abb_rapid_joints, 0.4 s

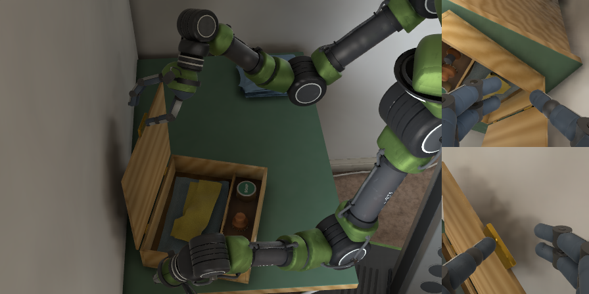R joints -26 43 92 37 -108 47, 674 167 411, 67 50 -55, 75 -44 51, 41, tips 0 -30 146, 12 28 147, -12 29 147. L joints 38 11 109 22 -85 -164, 517 421 174, 18 -45 -87, 80 58 -14, 30, tips 0 24 146, 12 -23 147, -12 -23 147. Torso joints 620. Base. Camera 228 1028 1349, 19 -64 -75, -96 -27 -1
T_ROB_R: MoveAbsJ [-26.3,43.1,92.4,37.4,-107.8,47.1], vmax, fine, tool0;
T_ROB_R: g_MoveTo 41.3;
T_ROB_R: Set_thumb [0.0,-29.9,145.6];
T_ROB_R: Set_index [11.5,28.4,147.0];
T_ROB_R: Set_middle [-11.5,28.6,146.9];
T_ROB_L: MoveAbsJ [37.6,11.2,108.8,22.3,-85.0,-164.2], vmax, fine, tool0;
T_ROB_L: g_MoveTo 30.1;
T_ROB_L: Set_thumb [0.0,24.1,145.6];
T_ROB_L: Set_index [11.5,-23.1,146.6];
T_ROB_L: Set_middle [-11.5,-23.2,146.8];
Set_torso [619.9];
Set_base [0.0,0.0,0.0];

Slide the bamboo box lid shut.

T_ROB_R: MoveAbsJ [-28.4,39.5,89.8,35.3,-102.1,43.9], vmax, fine, tool0;
T_ROB_R: g_MoveTo 41.6;
T_ROB_R: Set_thumb [0.0,-29.5,145.6];
T_ROB_R: Set_index [11.5,28.6,147.0];
T_ROB_R: Set_middle [-11.5,28.4,146.9];
T_ROB_L: g_MoveTo 30.4;
T_ROB_L: Set_thumb [0.0,24.4,145.7];
T_ROB_L: Set_index [11.5,-23.2,146.6];
T_ROB_L: Set_middle [-11.5,-23.3,146.8];
